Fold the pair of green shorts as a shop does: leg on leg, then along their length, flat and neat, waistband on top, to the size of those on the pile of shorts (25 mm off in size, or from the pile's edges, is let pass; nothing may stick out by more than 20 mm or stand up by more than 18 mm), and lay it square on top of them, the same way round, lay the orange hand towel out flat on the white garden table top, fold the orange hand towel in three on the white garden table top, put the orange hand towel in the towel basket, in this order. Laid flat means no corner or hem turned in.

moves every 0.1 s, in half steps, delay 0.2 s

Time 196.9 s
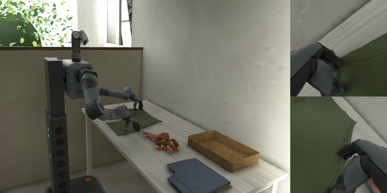C515 R478677664500600500571500570096t517489622i529604624m506605624r482604621e430604566 L489677795504600502418505443039t517481624i526426625m506425625r485425621e378622769

L513502513
L513502513m500499500
L513504513i500498500
L511504513
L509502511
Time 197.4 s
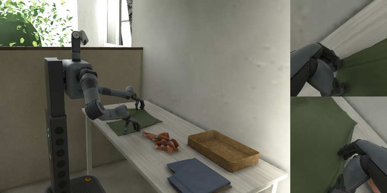C515 R478677664501600500571500570096t517489622i529604624m506605625r482604621e430604566 L493677799504600502418505443039t517481624i526426625m506425625r485425621e382620769

L507502507
Lm500501500
hold
Li500498500
R500502498t500502501i499495501m500497500r500497500 L500500500
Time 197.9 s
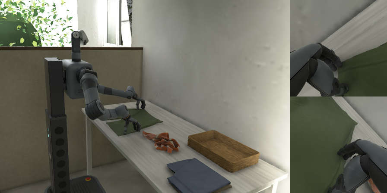C515 R478677664501600500571500570096t517489622i529604624m506604625r482604621e430604566 L495677801504600503418505443040t517481624i526426625m506425625r485425621e385619769

R500484500t500508501i499489501m500492500r501492500 L502480502
R500464500t500512501i499486501m500488500r501488500 L504460504
R500454502500498500500t500512501i499489500m500488500r501488500 L504450502500502500500
R500454500500496500500i499490499m500488500r501488500 L498452498500506502500i500501500
R506456501500490500500t500503499i499490500m500488500r501488500 L491456495498514502500
R515458505500484500500t500503498i500496500m500494500r500495500 L485458489498520502500
